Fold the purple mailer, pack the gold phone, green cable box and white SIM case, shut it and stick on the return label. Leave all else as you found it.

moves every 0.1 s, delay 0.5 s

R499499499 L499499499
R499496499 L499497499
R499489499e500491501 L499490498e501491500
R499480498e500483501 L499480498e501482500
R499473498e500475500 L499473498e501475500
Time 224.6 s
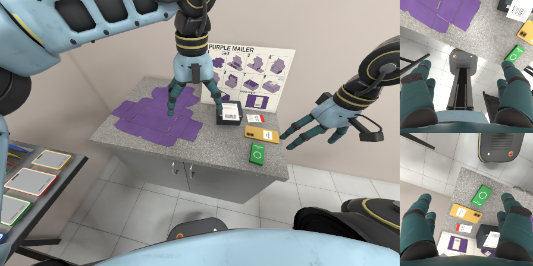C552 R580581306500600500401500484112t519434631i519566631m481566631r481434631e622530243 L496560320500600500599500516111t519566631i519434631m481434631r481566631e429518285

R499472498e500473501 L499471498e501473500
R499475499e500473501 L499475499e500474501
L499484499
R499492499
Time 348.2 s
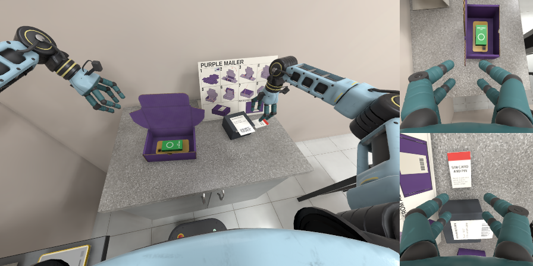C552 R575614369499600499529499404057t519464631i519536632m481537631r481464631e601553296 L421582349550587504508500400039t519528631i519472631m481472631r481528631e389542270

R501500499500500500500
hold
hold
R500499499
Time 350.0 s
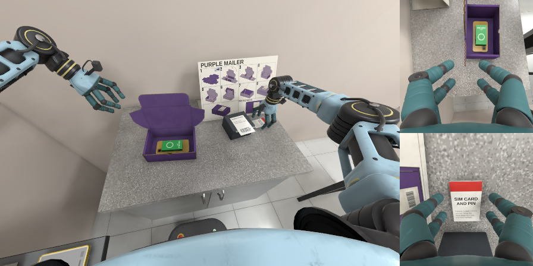C552 R584636374500600499533499405074t519455631i519545632m481544631r481455631e595560300 L421582349550587504508500400039t519528631i519472631m481472631r481528631e389542270

hold
hold
R499499498i500500499
hold
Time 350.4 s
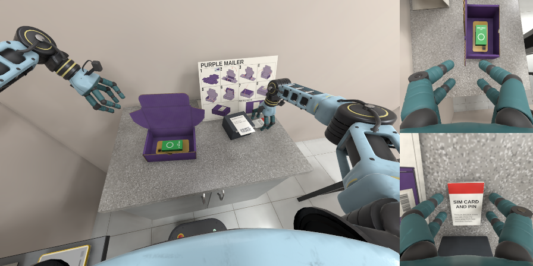C552 R584638374500600500533500406074t519455631i519545632m481544631r481455631e594562301 L421582349550587504508500400039t519528631i519472631m481472631r481528631e389542270

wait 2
R499499499t500506500i500493500m500495500r500505500
Rt500512500i500487501m500489500r500511500
Rt500512500m500489500r500511500
Rt500511500i500489500m500489500r500511500
Rt500505500i500495500m500495500r500505500
R500500498t500501500i500499500m500499500r500501500
Rt500504499i500492499m500493499r500506499
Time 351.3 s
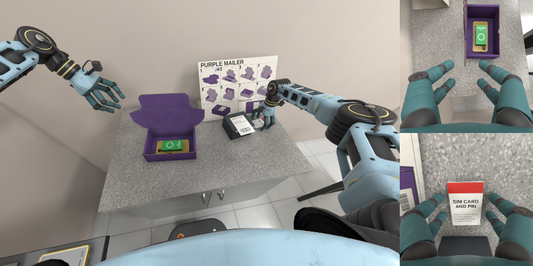C552 R583638374500600500533500405068t519458631i519542631m481543631r481457631e594561301 L421582349550587504508500400039t519528631i519472631m481472631r481528631e389542270

Rt500508498i500486497m500487497r500512497
R500497498t500511498i500483497m500483497r500516497
R500481499i500483497
R500462499i500484497
R500444499
R498435497m500485497
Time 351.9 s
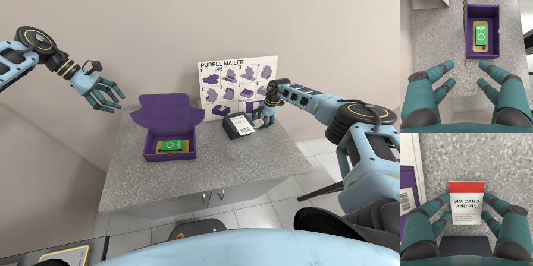C552 R583638374500600500533500405052t519466631i519535631m481534631r481466631e594561301 L421582349550587504508500400039t519528631i519472631m481472631r481528631e390542270

R492432492500501500500
R482436485500503500500
R464454473500505500500
R447473461499508500500
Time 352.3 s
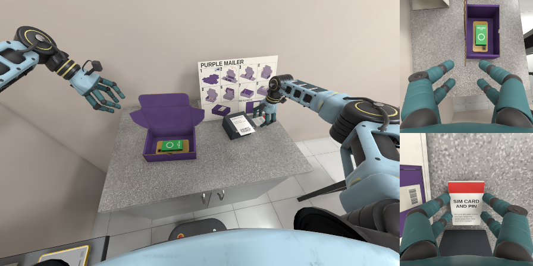C552 R583632374500600500533500406051t519467631i519534631m481533631r481466631e596560300 L421582349550587504507500400039t519528631i519472631m481472631r481528631e389542270

R435489452499509500500
R430497448499510500500
R428501447499510501500e498499502
R427503446499510501500e492498507
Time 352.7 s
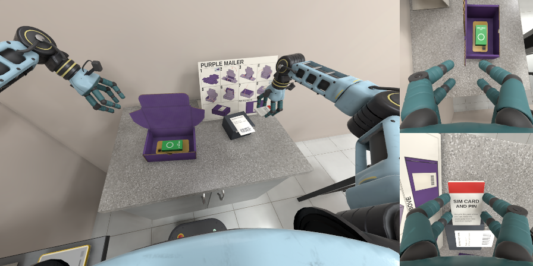C552 R580611372500600501531501405051t519467631i519534631m481533631r481466631e600552297 L421582349550587504508500400039t519528631i519472631m481472631r481528631e389542270

R426504448499510501500e485499513
R424504450499509501500e475499520
R421504458499508501500e465500526
R417504467499506501500e453500531
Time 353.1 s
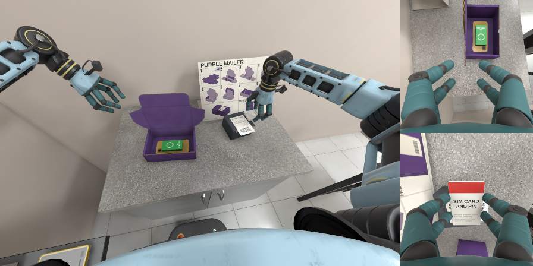C552 R560607358501600501522501402051t519467631i519534631m481533631r481466631e604550294 L421582349550587504507500400039t519528631i519472631m481472631r481528631e390542270

R414505477e439501534
R412506486
R410506492
R410506495
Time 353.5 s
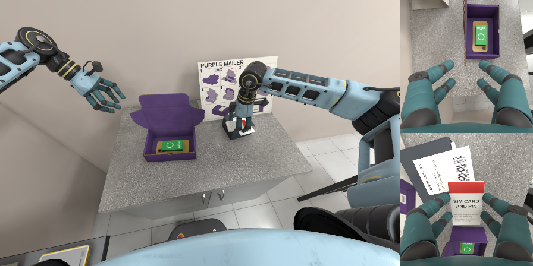C552 R540609344501600501512501401051t519467631i519534631m481533631r481466631e601550297 L421583349550587504507500400039t519528631i519472631m481472631r481528631e390542270

R410506496
R411506496
R418505496
R430504496
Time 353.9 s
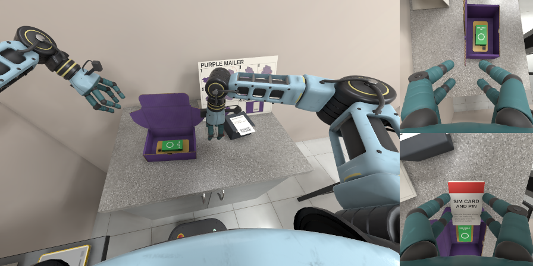C552 R514610336501600500507500400051t519467631i519534631m481533631r481466631e584549307 L421582349550587504508500400039t519528631i519472631m481472631r481528631e390542270

R452502496
hold
hold
R498500499
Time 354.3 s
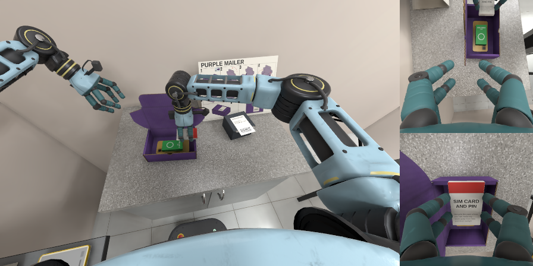C552 R482612335502600499507499400051t519467631i519534631m481533631r481466631e558551313 L421582349550587504508500400039t519528631i519472631m481472631r481528631e390542270

hold
hold
R500515499
R501530499
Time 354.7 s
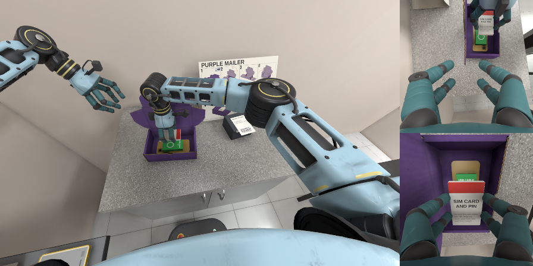C552 R468613335501600500507500400051t519467631i519534631m481533631r481466631e541552310 L421582349550587504508500400039t519528631i519472631m481472631r481528631e390542270

R502540499
R502540499
R502534499
R501525499
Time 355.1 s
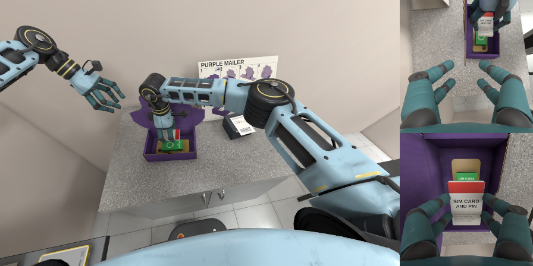C552 R467613335500600500507500400051t519467631i519534631m481533631r481466631e539552310 L421582349550587504508500400039t519528631i519472631m481472631r481528631e390542270

R501516498
hold
hold
hold
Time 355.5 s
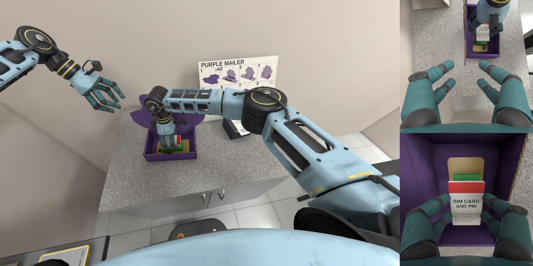C552 R467625335501600500507500400051t519467631i519534631m481533631r481466631e539557310 L421582349550587504508500400039t519528631i519472631m481472631r481528631e390542270

hold
hold
hold
R502499500
